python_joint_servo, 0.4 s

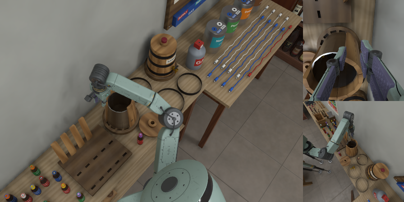R joints 35 120 -70 80 -65 108 -64, 724 117 223, 8 5 -100, 87 49 9, 27. Torso joints 611. Base. Camera -23 193 1496, 46 -21 -86, -33 -94 6
arm.servo_j([0.608, 2.086, -1.219, 1.397, -1.127, 1.878, -1.115])
arm.gripper.move(0.027)
torso.move(0.611)
base.move(0.000, 0.000, 0.000)

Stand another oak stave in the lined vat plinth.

arm.servo_j([0.536, 2.131, -1.284, 1.397, -1.122, 1.892, -0.146])
